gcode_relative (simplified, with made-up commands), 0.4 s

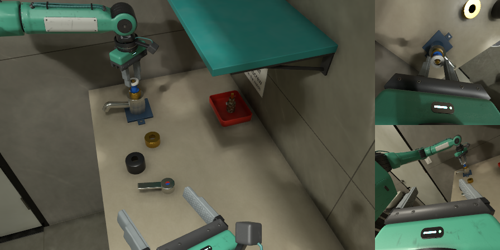R 427 -65 331, -5 100 -7, 94 2 -33, 110. L 626 487 140, 0 1 -100, -94 -34 0, 34. Base. Camera 330 -306 773, 37 59 -72, 84 -55 -1

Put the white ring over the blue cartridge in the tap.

T2 G91 G1 X0.4 Y-0.3 Z-27.3 A0.0 B0.0 C0.0 S0.2
